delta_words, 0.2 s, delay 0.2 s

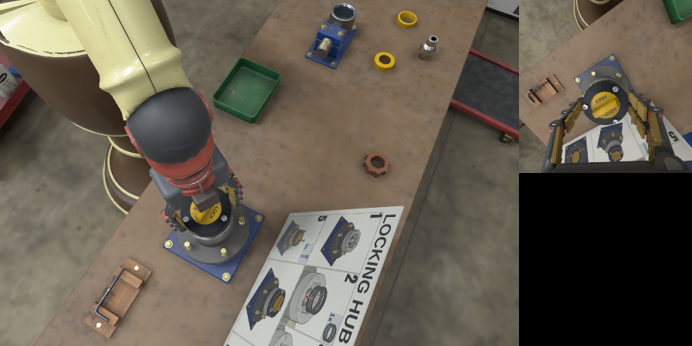R -87 576 185, 0 100 0, 84 0 54, 86. Camera 726, 1 91 40, 100 -1 0

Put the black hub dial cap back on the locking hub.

R down 7 tipaway 0 close 8
